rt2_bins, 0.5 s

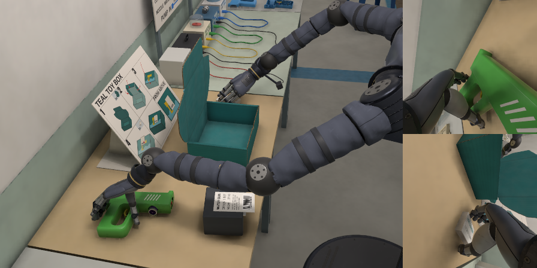R 696 -200 16, 67 0 -74, 3 100 3, 70, tips 15 5 124, 21 89 125, 4 90 125, -12 90 122, -28 92 108. L 695 532 30, -7 42 -91, -96 -27 -5, 96, tips 15 12 123, 21 -106 124, 4 -106 125, -13 -107 122, -28 -104 102. Base. Camera 0 1152 966, 43 -68 -59, -87 -49 -6

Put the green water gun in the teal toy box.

0 128 128 128 128 128 128 69 128 128 128 128 128 128 128 128 128 128 128 128 128 128 128 128 127 123 128 128 128 0 128 128 128 128 128 128 128 128 128 128 128 128 128 128 128 128 128 128
